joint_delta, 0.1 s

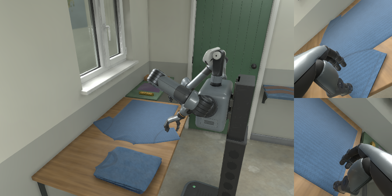R joints -8 117 -35 118 51 -6 56, 468 -469 69, 0 1 -100, 100 10 0, 45, tips 17 16 124, 26 77 124, 6 78 124, -15 78 121. L joints 115 25 -109 131 -117 76 -35, 315 6 74, 0 0 -100, -99 -15 0, 45, tips 17 -16 123, 26 -78 124, 6 -78 124, -15 -78 121. Torso joints 633. Base. Camera -100 1208 895, 42 -81 -41, -90 -44 -3

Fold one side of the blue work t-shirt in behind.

R492492504492504502489501t500500500i500500500m500499500r500500500 L497494490496478486488501t500500500i500500500m500500500r500500500
